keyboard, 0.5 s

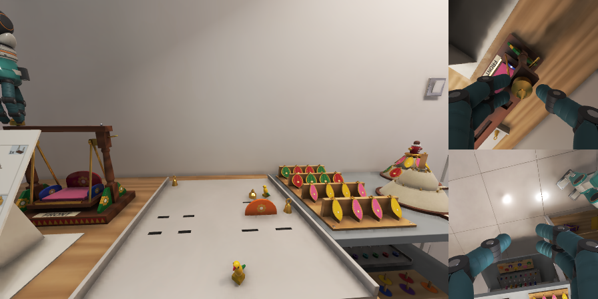R 466 -43 -207, 0 100 2, -100 0 9, 29, tips 0 -24 145, 12 23 146, -12 23 147. L -580 -5 425, 0 100 0, -61 0 79, 30, tips 0 24 145, 12 -23 147, -12 -24 146. Base. Head 46 11. Camera 285, 0 20 98, 100 0 0

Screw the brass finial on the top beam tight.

L> s2 q63 x1
